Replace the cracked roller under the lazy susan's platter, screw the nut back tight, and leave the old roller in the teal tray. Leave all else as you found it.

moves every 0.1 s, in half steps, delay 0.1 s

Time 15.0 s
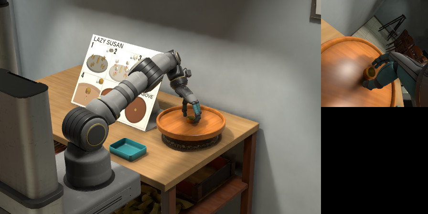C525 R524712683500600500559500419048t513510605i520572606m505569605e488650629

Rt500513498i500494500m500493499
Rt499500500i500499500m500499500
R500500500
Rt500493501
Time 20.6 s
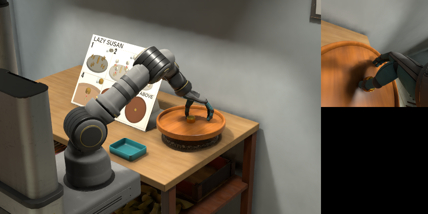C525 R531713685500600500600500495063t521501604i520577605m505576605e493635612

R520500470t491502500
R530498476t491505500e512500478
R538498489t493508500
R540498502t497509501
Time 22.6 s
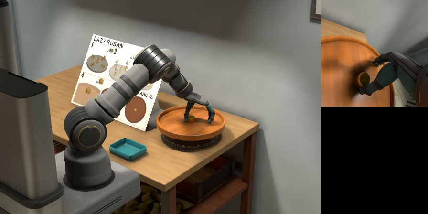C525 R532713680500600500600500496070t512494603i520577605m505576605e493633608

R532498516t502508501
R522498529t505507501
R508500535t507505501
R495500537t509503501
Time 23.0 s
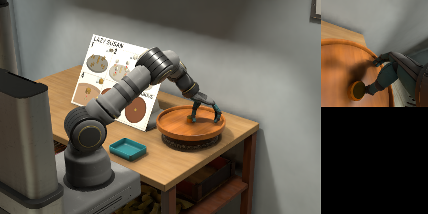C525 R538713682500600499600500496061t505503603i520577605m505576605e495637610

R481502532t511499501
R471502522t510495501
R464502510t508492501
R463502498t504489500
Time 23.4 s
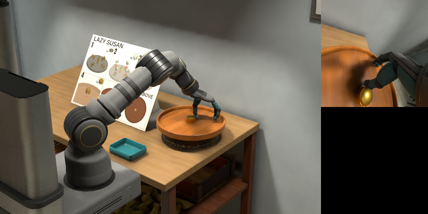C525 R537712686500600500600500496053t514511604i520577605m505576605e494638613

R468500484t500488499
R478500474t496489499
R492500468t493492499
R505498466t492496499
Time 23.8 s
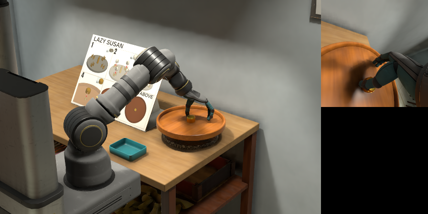C525 R531713685500600500600500495064t521500604i520577605m505576605e493635612

R519498471t492500500
R529498478t492503500
R534498491t494506501
R535500503t497508501
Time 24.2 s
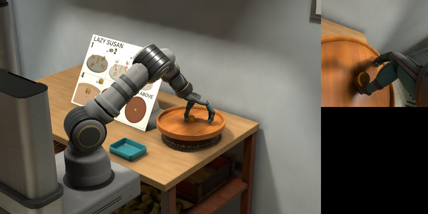C525 R532713680500600500600500495071t512494603i520577605m505576605e493633608

R530500517t501508501
R523500528t504509501
R510500534t507508501
R495500537t510506501
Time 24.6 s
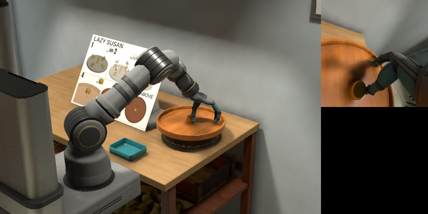C525 R538712681500600499600500496064t504500603i520577605m505576605e494635609

R483500533t513503501
R471502525t513498501
R465502511t511493501
R463502498t507489500
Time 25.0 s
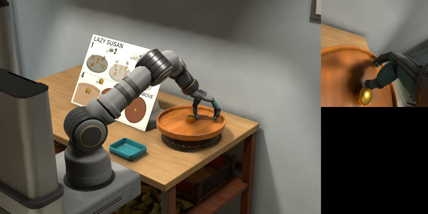C525 R536712686500600500600500495051t515513604i520577605m505576605e493637613

R468502487t502487500
R478500474t496488500e501484479
R492500468t495491500
R505498466t493495500
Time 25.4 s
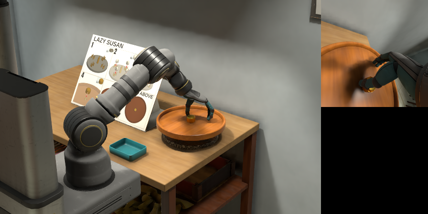C525 R531712684500600500600500495065t522500604i520577605m505576605e493635610

R518500473t492499500
R529498478t491503500
R535498489t491507500
R538498500t493510501
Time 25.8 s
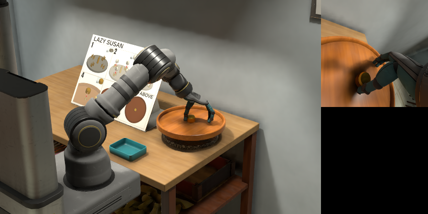C525 R532713680500600500600500496072t515492603i520577605m505576605e493634608

R533500517t498511501
R523500528t503509501
R512500525t506507501
Rt508504501
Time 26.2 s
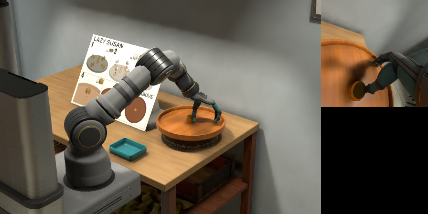C525 R538712681500600499600500496062t504503604i520577605m505576605e495636609

Rt509500500
Rt508498500
Rt506496500
Rt504494500
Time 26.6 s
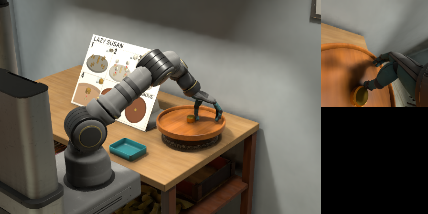C525 R539712683500600500600500496056t513508604i520577605m505576605e495637610

R496500510t503493500
R489500520t503492500
R480500527t503491500
R471500522t503490500
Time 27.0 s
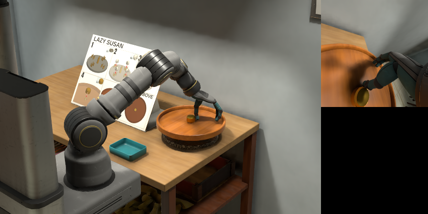C525 R538712684500600500600500495056t514508604i520577605m505576605e495638611

R465500511t501488499
R465500497t498489499
R471498484t495490498
R478498474t493493499
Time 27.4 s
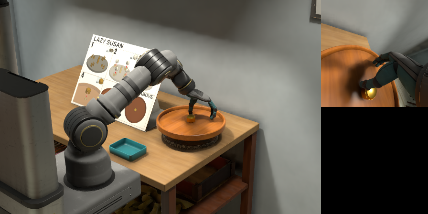C525 R533712687500600500600500495063t519501605i520577605m505576605e493637613

R492498468t494498499
R503498467t495501500
R518500473t496504500
R526498481t498505500
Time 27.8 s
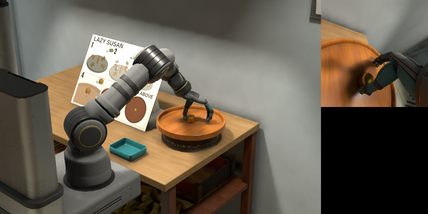C525 R531712682500600500600500495070t513495603i520577605m505576605e493634609

R534500491t499506500
R535498503t501507501
R532500516t503507501
R523498528t506507501
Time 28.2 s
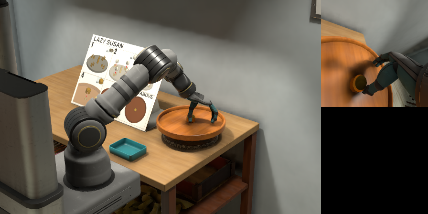C525 R536712680500600500600500496065t506499603i520577605m505576605e494635608

R510500534t508506501
R497500535t510504501
R481500532t510500501
R472502523t507496500
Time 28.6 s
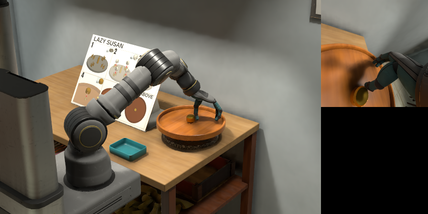C525 R538712684500600500600500496056t510509604i520577605m505576605e494637611

R466502512t503494500
R462502500t498498500i500497500m500498500
R456500486t495502500i500499500m500499500
R453498475t495510500i500496501m500496500
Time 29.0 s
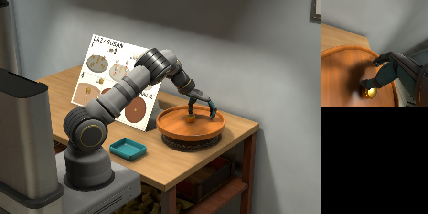C525 R533712687500600500600500495058t518506605i520577605m505576605e493637613

R460498476t496516499i500494501m500494500
R471498487t497518498i500493500m500493499
R484498496t499517497i500493500m500493499
Rt500514497i500494500m500495499
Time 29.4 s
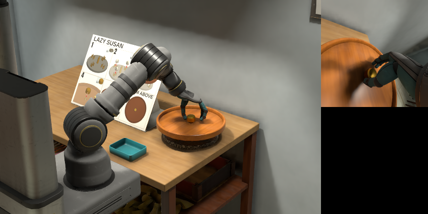C525 R525712684500600500600500496041t514516604i520571606m505570605e491633611

R499498499t500518495i500489498m500490498
Rt499492501i500498499m500498501
Rt499494501i500497499m500498501
Rt499499500i500499500m500501501
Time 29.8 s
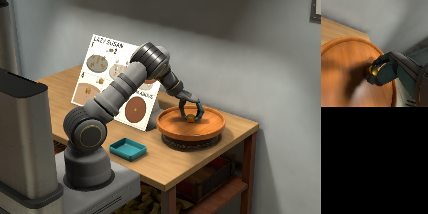C525 R524712684500600500600500495029t514521604i520563605m505563604e491632611

Rt500511498i500494500m500496499
R500500500t501520495i499491499m500492498
Rt502520494i499491498
Rt502520494i499489498m500492498
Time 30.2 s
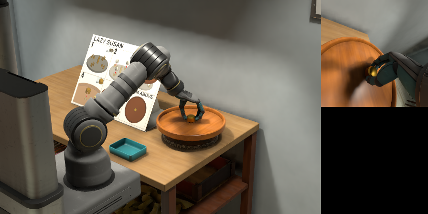C525 R524712684500600500600500495026t513522604i520560605m505561604e491632611

hold
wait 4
R503496500
R503492500
R503490500
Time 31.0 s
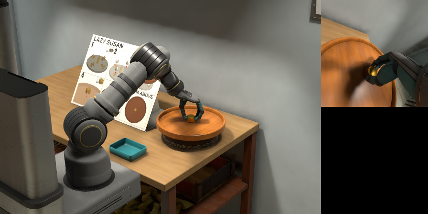C525 R524712684500600500600500495025t513522604i520559605m505560604e491632611

R501488499
R501486499
R501488499
hold
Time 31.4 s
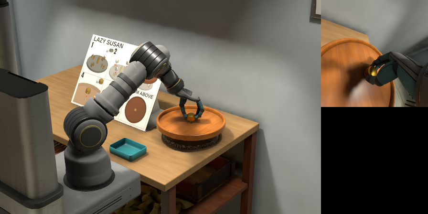C525 R524710683500600500600500495024t513523604i520559605m505560604e490631610

R500496500
hold
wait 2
R495484487500504500500
R486470468500508500500e492476473
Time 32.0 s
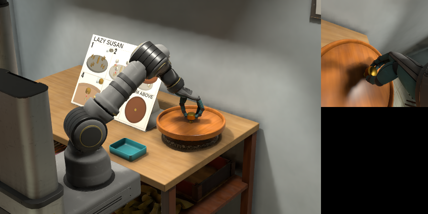C525 R524709684500600500600500495024t513523604i520559605m505560604e490631610

R471470434500518500500
R459484404501528501500
R450498384500534500500
R447504376499538501500
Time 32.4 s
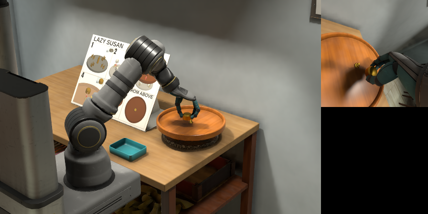C525 R519705672500600501599500484024t513523604i520559605m505560604e488625604

R447510376499538501500
R448520380499538501500
R457552399499532501500
R465582423499524501500e517510502
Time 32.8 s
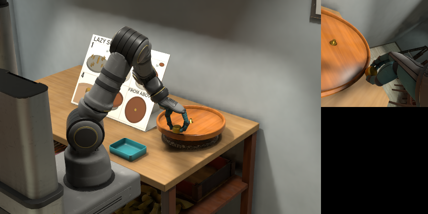C525 R509709649501600501592500461024t513523604i520559605m505560604e477615594

R480598451499514501500
R489592473499508501500
R495572487
R498550496t502515496i499492498m500495499
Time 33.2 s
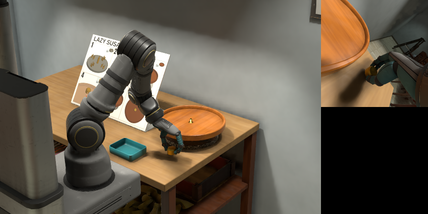C525 R506724643500600500589500455024t513523604i520559605m505560604e483619597

R500526500t501505499i500497500m500498500
R501508501t500499500i500501500m500501500
Rt500499500i500501500
Rt500498500i500502500m500502500
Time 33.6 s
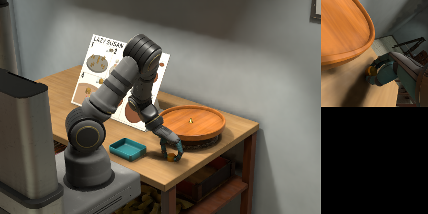C525 R506728642500600500589500454027t513521604i521561606m505561605e487623600

Rt500498500i500502500m500502500
Rt500493500i500506500m500506500
Rt500490500i499507500m500509500
Rm500506500
R501484499m500502500
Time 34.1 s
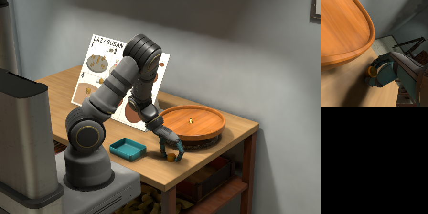C525 R506728643500600500589500455038t513516604i520566606m505567605e487623600

R501462499t500499500i500499499m500498500
R507436501501502501500
R519418507504506504500t500502500i500500499m500500501
R542414517509512511500t500505500i500495500m500496500
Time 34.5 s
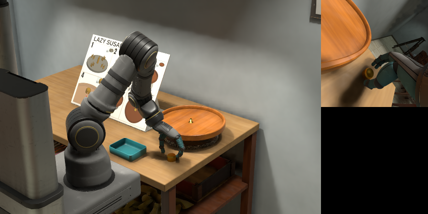C525 R506723643500600500589500454044t513511604i520567605m505568605e483619598

R566418529513518518500t500506500m500495500
R585430538516522524500i500490501m500489500e526512472
R593442541519526526500t500504500i500496500m500495500
R596460541519526526500t500503500i500495500m500495500
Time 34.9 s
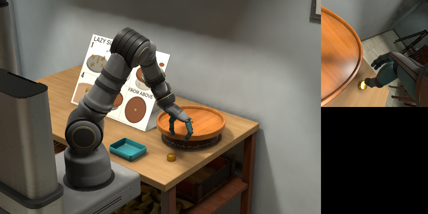C525 R517707648489599509583514445032t513516604i520561605m505561605e483618591

R596476541521528525500t500503500i500497500m500497500
R593492541521526525500t500504500
R589506537519526523500t500501500i500499500m500499500
R577514532518522519500t501515496i499492498m500493497
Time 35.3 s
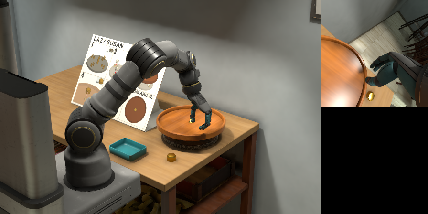C525 R531703655478595522571531437025t513519604i520557605m505557605e491625592

R563516526515518517500t500502500i500499500m500499500
R543512519510512510500t501512497i499494498m500494498
R524506509506506505500t499495502i501504501m500503502
Rm500503501
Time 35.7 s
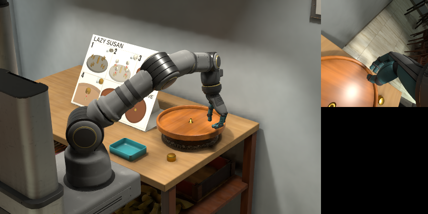C525 R543705660471590533559544432015t513527603i519553605m505554604e499635595

hold
hold
hold
R500500500i500499500m500499500
R501512501
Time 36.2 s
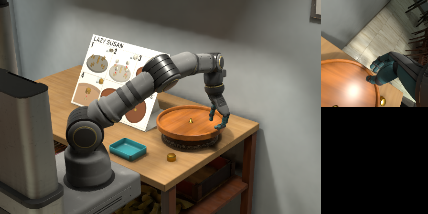C525 R544706661470589534558545432022t512523605i520556605m505557605e500636595

R501526501t500501500
R501538501
R500540500500498500500t501502500i500499500
R501538501m500499500
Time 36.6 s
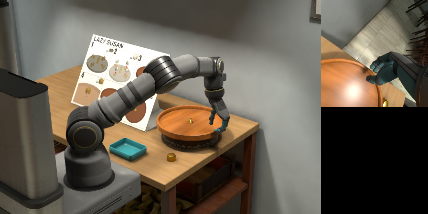C525 R544710661470589534558545432020t512523605i520555605m505556605e500637596

R501532499
R501522499
R501510499
hold
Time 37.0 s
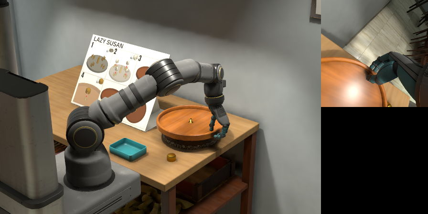C525 R544715661470589534559545433018t513524605i520555605m505555605e502639596

Rt500503500i500497500m500497500
Rt500505500i500495500m500495500
Rt500505500i500495500
Rt500505500i500494500m500495500
Rt500505500m500495500
